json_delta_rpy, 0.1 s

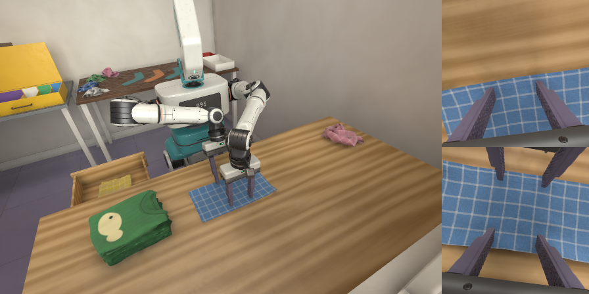R 442 -34 834, 34 -2 -94, -4 -100 0, 71. L 557 -38 830, 1 0 -100, -4 -100 0, 70. Base. Camera 1015 -308 1450, -74 33 -59, 45 89 -6

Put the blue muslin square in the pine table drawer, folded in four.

{"right": {"position": {"x": -0.4, "y": 0.2, "z": -3.9}}, "left": {"position": {"x": -0.1, "y": 0.2, "z": -4.4}, "rotation": {"roll": 0.0, "pitch": 0.3, "yaw": 0.0}}}
